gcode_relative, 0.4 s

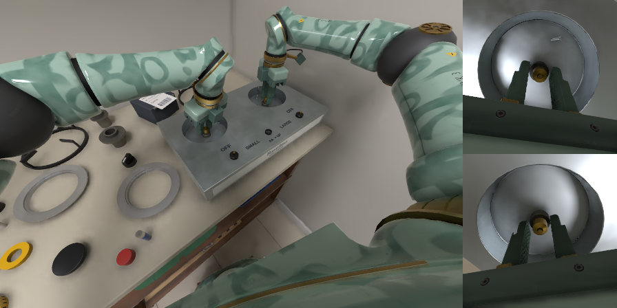R 608 -350 65, -1 0 -100, -100 5 1, 28. L 539 -87 68, 25 13 -96, 44 -90 0, 28. Base. Camera 177 -29 405, 55 -23 -80, -38 -93 0

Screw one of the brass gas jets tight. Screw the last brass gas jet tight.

T1 G91 G1 X-0.2 Y-0.4 Z0.5 A0.5 B-0.3 C40.1 S28.1
T2 G91 G1 X-1.0 Y0.6 Z-0.3 A-1.5 B3.2 C19.5 S27.7
